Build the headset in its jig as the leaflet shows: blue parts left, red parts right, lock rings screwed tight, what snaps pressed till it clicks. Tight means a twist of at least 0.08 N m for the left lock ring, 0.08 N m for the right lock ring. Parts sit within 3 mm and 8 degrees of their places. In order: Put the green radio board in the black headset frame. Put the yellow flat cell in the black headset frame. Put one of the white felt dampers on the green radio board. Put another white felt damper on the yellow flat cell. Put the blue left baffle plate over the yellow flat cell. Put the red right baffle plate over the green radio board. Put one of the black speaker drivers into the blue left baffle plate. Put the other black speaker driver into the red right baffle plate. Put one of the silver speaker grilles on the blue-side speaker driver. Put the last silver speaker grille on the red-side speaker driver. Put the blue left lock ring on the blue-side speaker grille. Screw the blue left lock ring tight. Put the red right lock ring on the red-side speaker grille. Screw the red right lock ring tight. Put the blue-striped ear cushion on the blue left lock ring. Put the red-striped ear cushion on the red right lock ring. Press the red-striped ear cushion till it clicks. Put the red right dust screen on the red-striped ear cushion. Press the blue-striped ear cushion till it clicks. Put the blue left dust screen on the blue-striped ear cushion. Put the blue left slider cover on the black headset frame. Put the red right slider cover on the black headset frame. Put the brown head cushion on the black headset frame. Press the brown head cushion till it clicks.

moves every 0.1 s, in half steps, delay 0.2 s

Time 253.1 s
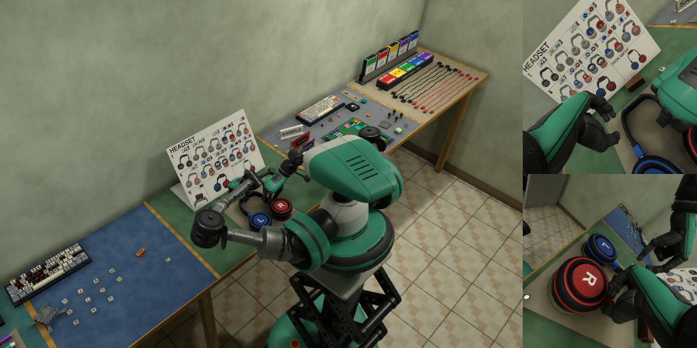C544 R508849567482598501424487436012t515531624i523558626m506559625r490543556l478542551e614797606 L477832558500600500556500417025t515474624i524433625m506433625r490460566l479461560e454764462

R502516500t504537482i497481491m499484492
R502520500
R502526498r500501499
R502530498i495482493m499484492
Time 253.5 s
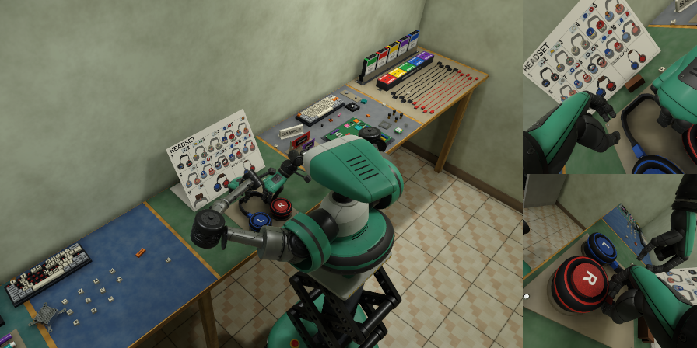C544 R507850568481598501424486436010t515533624i525557625m506558625r490542557l478542552e614797606 L478832558500600500556500417025t515474624i524433625m506433625r490460566l479461560e454764462

R502534498l500500499
R502536498
hold
R504536497
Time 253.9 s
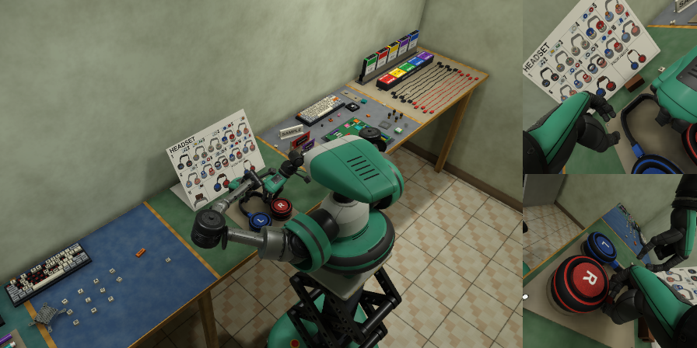C544 R507850568481598501424486437010t515532624i526556625m506558624r490543556l478541551e614797606 L478832558500600500556500417025t515474624i524433625m506433625r490460566l479461560e454764462

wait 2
R504528497t502520494i496491497m500492497 Lt500505500i500494500m500494501
R504522497t501500500i500499500m500499500
R504514497t500499500i500501500m500501500
R502508500t500499500i501501500m500502500 Lt500502500m500498500
R502498500t500499500i501502500m500502500
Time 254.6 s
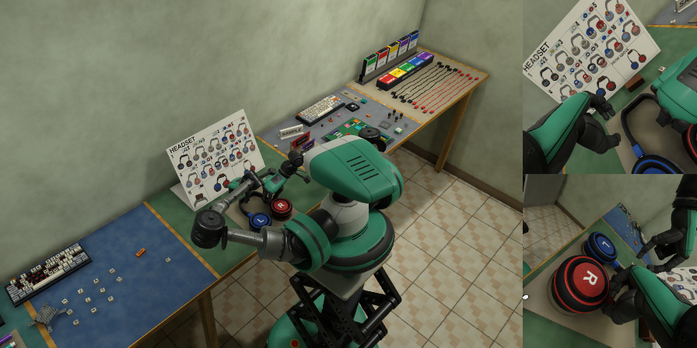C544 R507851567482598501424487436013t515530624i526557626m506559625r490543556l478541551e613798606 L477832558501600500556500417035t515478625i524428625m506428626r490460566l479461560e454764462

R502496498t500498500i501503500m500503500
Rt500494499i501510499m500506500r500498503l501499503
Rt500496500i499511499m500506500r500499503
R502496498t500499500i499511499r500498506l501498506
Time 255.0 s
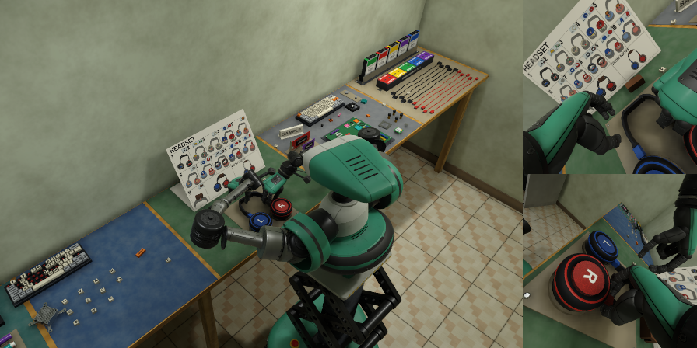C544 R508851568482598501424487436019t515527624i527561625m506562625r490543557l478541551e613798606 L477832558500600500556500417037t515479624i524427625m506427626r490460566l479461560e454764462

R502492500i497504501m500502501r500500504l500499503
R500480500i498499501r500500504
R500464502i499497501r500500502l500500502
R509450504r500500502l500500503
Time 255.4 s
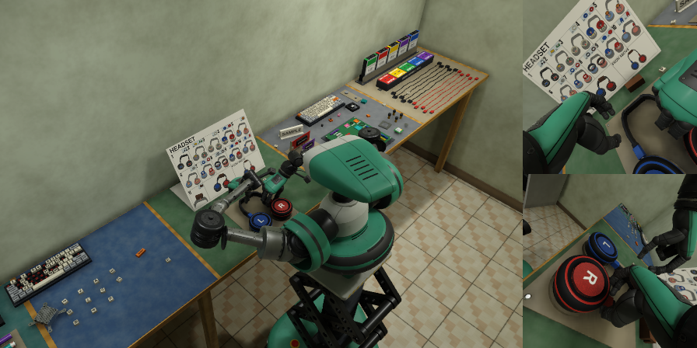C544 R508849567482598501424487436028t515526624i524570625m506567625r490541562l478539556e614797606 L477832558500600500556500417037t515479625i524427625m506427626r490460566l479461560e454764462

R520444510502500498500r500500502l501500502 L500500502
R541444525501500494500l501500502 L501504514
R562448537498500490500r500499501 L502508530
R578452546498500488500 L501514557502500502500
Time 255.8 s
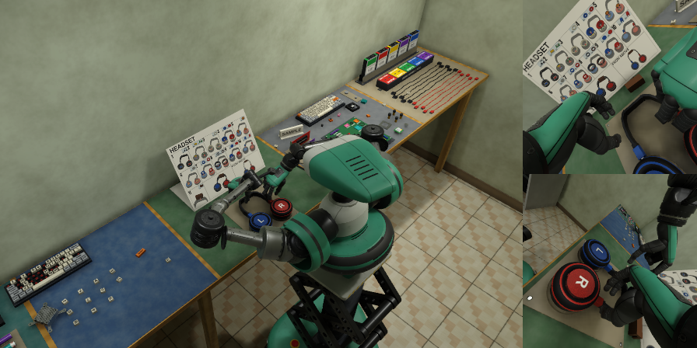C544 R512838570484599501424489436026t515526624i524568626m506567626r490541565l479539559e618793606 L477832559501600500556500417037t515479625i524427625m506427626r490460566l479461560e454764463

R587456551500498488500r500499501e572472482 L500518577505500503500
R589458552500498488500 L499520592505500503500
R587456553499500486500 L500522596505500503500e519508588
R585458549499500486500 L500522596507500505500e524512583
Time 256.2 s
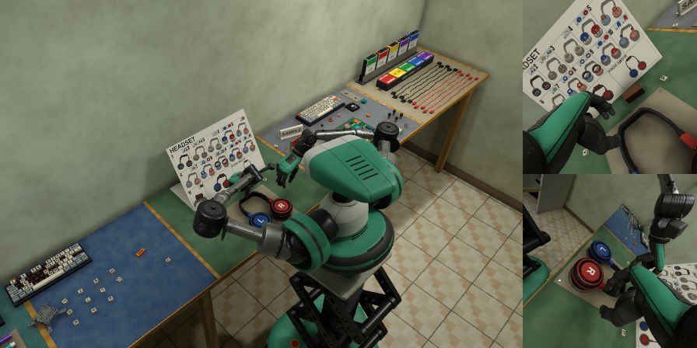C544 R529829580491600501424494435026t515526624i524568626m506567626r490540566l479539560e633788602 L477836574499600502555502417037t515479625i524427625m506427626r490460566l479461560e456765477

R578460546498500488500 L501520589e527516578
R562470535498500490500 L501514569505498503500e521518557
R541480525499500492500 L500508545e515512536
R520492510 L498506521504500501500e507506517
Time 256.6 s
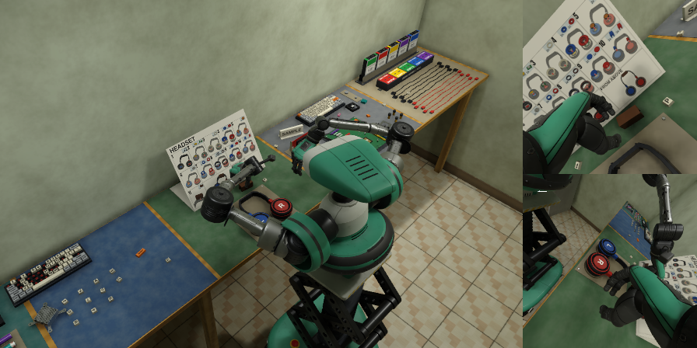C544 R545821589499600500424499436026t515526624i524568626m506567626r490540566l479539560e644785597 L477840592497600504556505417037t515479625i524427625m506427626r490460566l479461560e461768493

hold
hold
hold
L507506503500498500500
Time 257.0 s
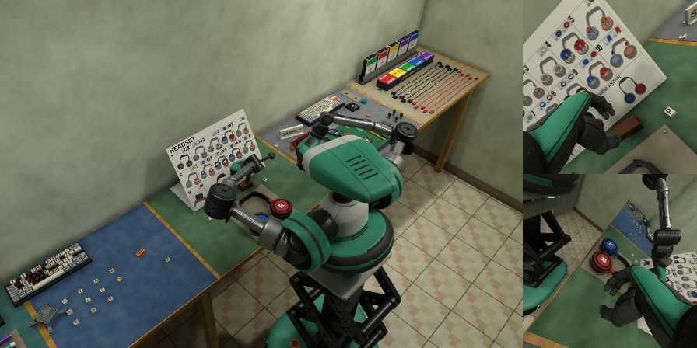C544 R547820590501600500424501435026t515526624i524568626m506567626r490540566l479539560e645785596 L477841594496600506556507417037t515479625i524427625m506427626r490460566l479461560e462768495

L512514508
L514524510500498500500
L512530508
L507532505
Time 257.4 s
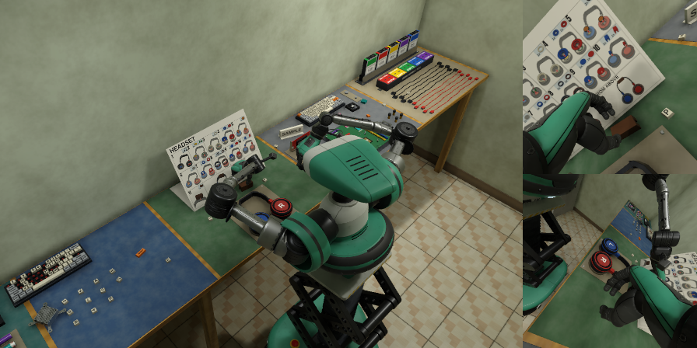C544 R547820591501600500424501435026t515526624i524568626m506567626r490540566l479539560e645785597 L479843596496600506556507418037t515479625i524427625m506427626r490460566l479461560e463770497

L502528502
L500522500
L500516500
L500508500
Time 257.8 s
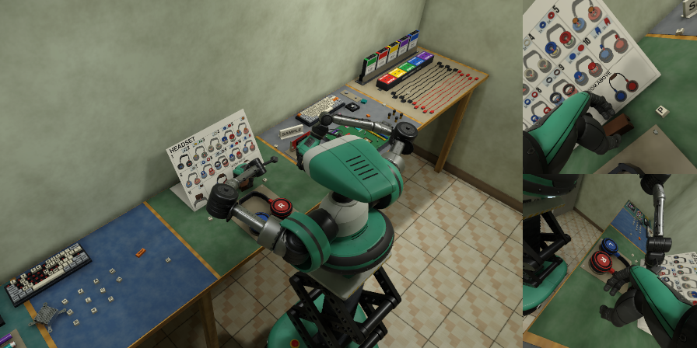C544 R547820591501600500424501435026t515526624i524568626m506567626r490540566l479539560e645785597 L480849596496600506557507418037t515479625i524427625m506427626r490460566l479461560e463773499

hold
hold
L500502498t500496500i500503500m500503500
L500504498t500494500i500505500m500505500
Li500505500m500505500
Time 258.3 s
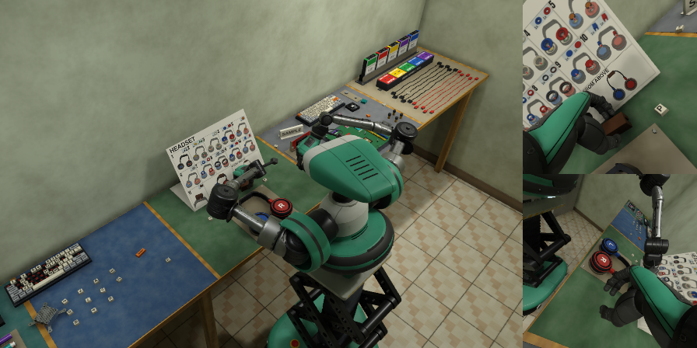C544 R547820590501600500424501435026t515526624i524568626m506567626r490540566l479539560e645785597 L480850596496600506557507418036t515478625i524428625m506427626r490460566l479461560e463774499

Lt500495500i500505500m500506500
Lt500495500i500505500m500506500
Li500505500m500506500
Lt500498499i500501500m500501499
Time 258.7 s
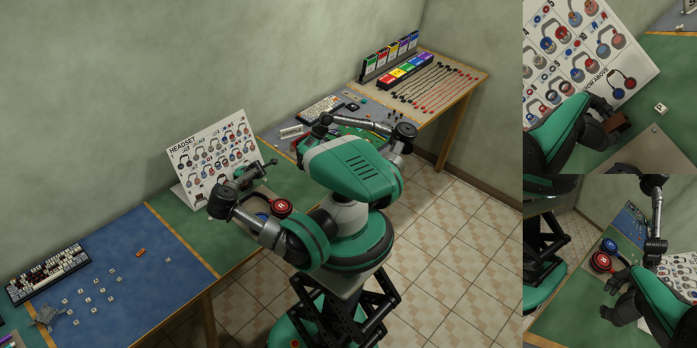C544 R547820591501600500424501435026t515526624i524568626m506567626r490540566l479539560e645785597 L480851596496600506557507418024t515473625i524434626m506434626r490460566l479461560e463774499

L500500500t500494498i499501499m500502498r500500498l500500498
Lr500500497
Lt500493499i499503499m500504499l501500497
L500494500r500500497
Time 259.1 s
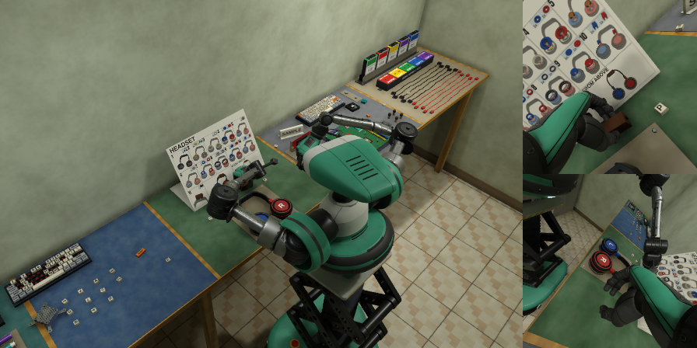C544 R547820591501600500424501435026t515526624i524568626m506567626r490540566l479539560e645785597 L480851596496600506557507418022t515471624i524434625m506435625r490460564l478461558e463774499

L500486500t500495499l501499498
L500468498e501480496
L499450494500498500500r500499498l500499498e500470490
L496440480500496500500e493466475
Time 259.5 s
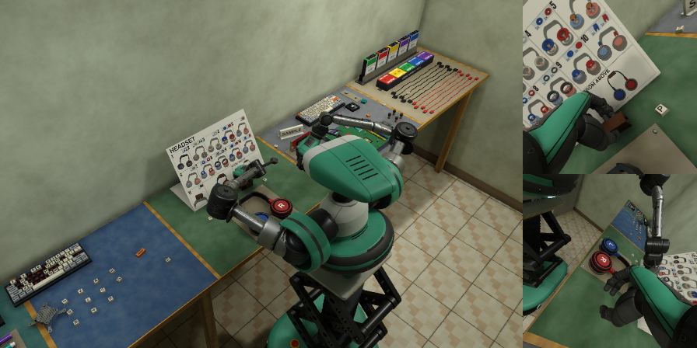C544 R547820591501600500424501435026t515526624i524568626m506567626r490540566l479539560e645785597 L480848596496600506557507418021t515471624i523435625m506435625r490460562l479460556e463773499

L495444460500492500500e487468462
L491458432500488500500e480472447
L490476412500484500500e474480436
L489490419500486500500e481484441
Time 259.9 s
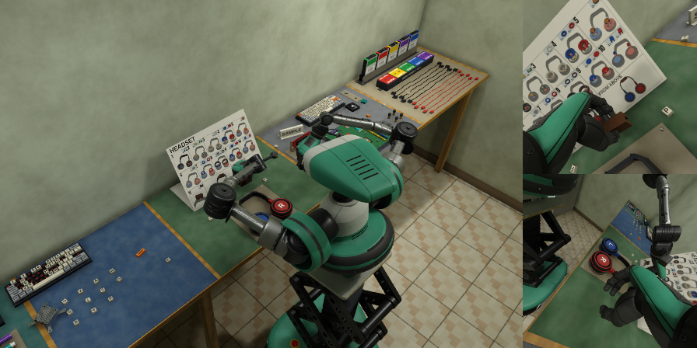C544 R547820591501600500424501435026t515526624i524568626m506567626r490540566l479539560e645784596 L479837589496600506561507421021t515471624i523435625m506436625r490459560l479460554e461766491

R500498500 L493496440498490500500e488490459
L496500468
hold
hold
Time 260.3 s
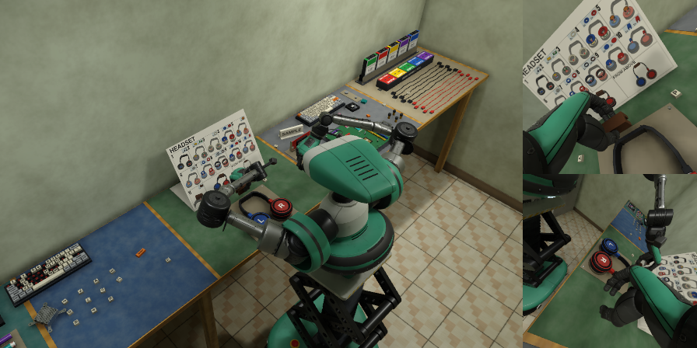C544 R547820590501600500424501435026t515526624i524568626m506567626r490540566l479539560e645785597 L477836576495600506567507426021t515471624i523435625m506436625r490459560l479460554e457764482

hold
L506504501496500503500
L511510502491502508500
L515518505486502513500
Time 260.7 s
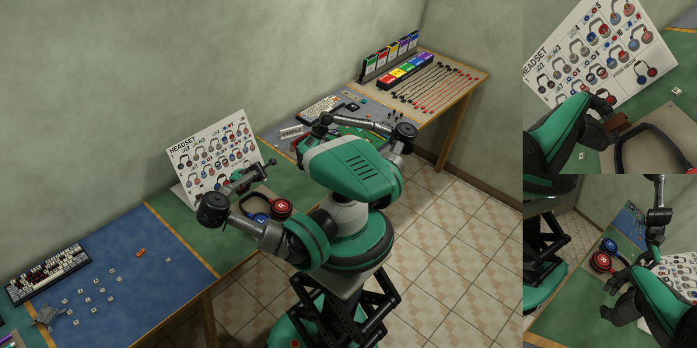C544 R547820591501600500424501435026t515526624i524568626m506567626r490540566l479539560e645785597 L477836576495600504567507426021t515471624i523435625m506436625r490459560l479460554e458764482

L518522507483504516500
L518518507483504516500
L513512506488502510500
L509506502493502505500
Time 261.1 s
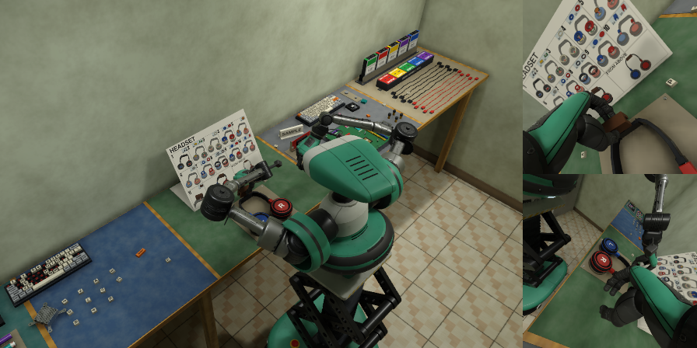C544 R547820591501600500424501435026t515526624i524568626m506567626r490540566l479539560e645785597 L480840577485599494564505424021t515471624i523435625m506436625r490459560l479460554e461763491

hold
hold
hold
L500500500
L500504498502498502500
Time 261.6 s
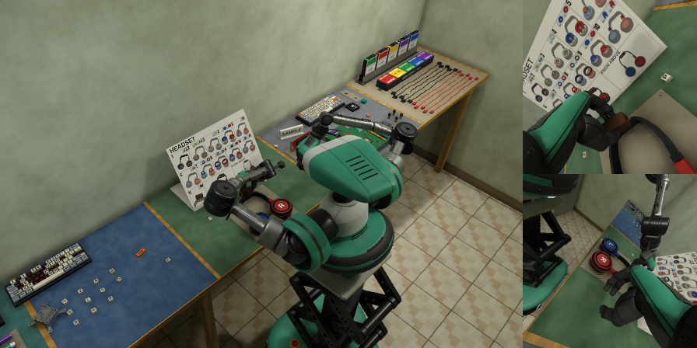C544 R547820591501600500424501435026t515526624i524568626m506567626r490540566l479539560e645785597 L481841577482598490564504423021t515471624i523435625m506436625r490459560l479460554e463763494

L499506496
L501506496
L500504500
L498504502
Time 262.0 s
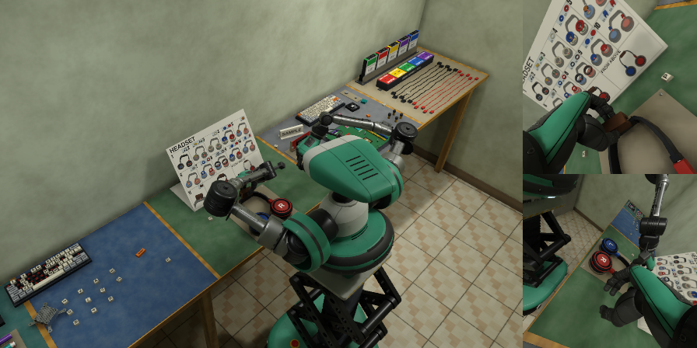C544 R547820591501600500424501435026t515526624i524568626m506567626r490540566l479539560e645785597 L481842576482598491564505423021t515471624i523435625m506436625r490459560l479460554e463764494

L496502503
L496502503
L500502502
L505502503
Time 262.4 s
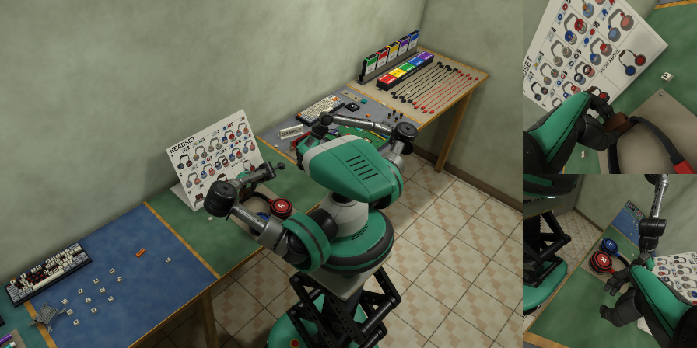C544 R547820591501600500424501435026t515526624i524568626m506567626r490540566l479539560e645785597 L480842577482598491564505423021t515472624i523435625m506435625r490459560l479460554e463764494

L507502503
L504502501502500498500
L502502500505500495500
L500504498509500492500e491500483
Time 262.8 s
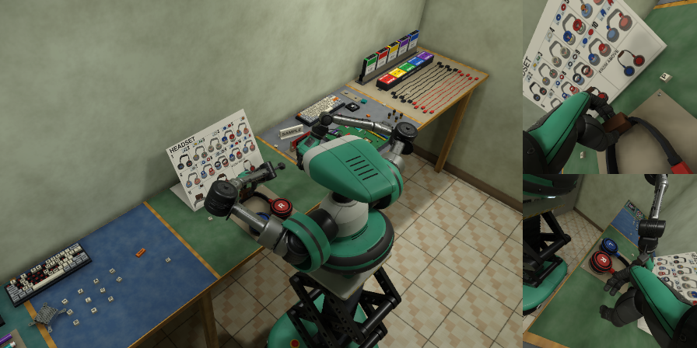C544 R547820591501600500424501435026t515526624i524568626m506567626r490540566l479539560e645785597 L481843577482598492564505423021t514472624i523435625m506436625r490459560l479460554e463765495

L497506496510500488500
L495506495510500488500
L495508495512500488500
L495510495512500488500
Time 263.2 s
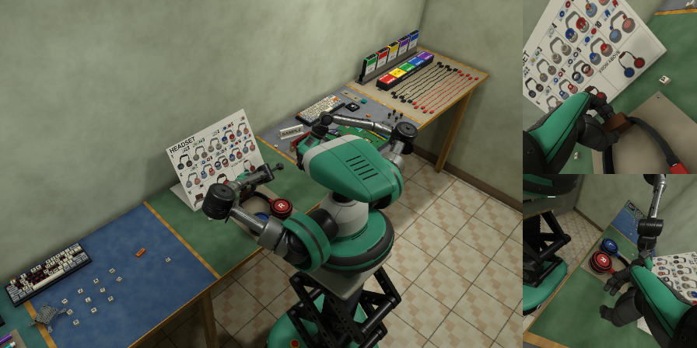C544 R547820591501600500424501435026t515526624i524568626m506567626r490540566l479539560e645784596 L481844577489599498565505424021t515472624i523435625m506436625r490459560l479460554e460766491

L495510495510500488500
L495510495507500493500
L497510496
L498512498
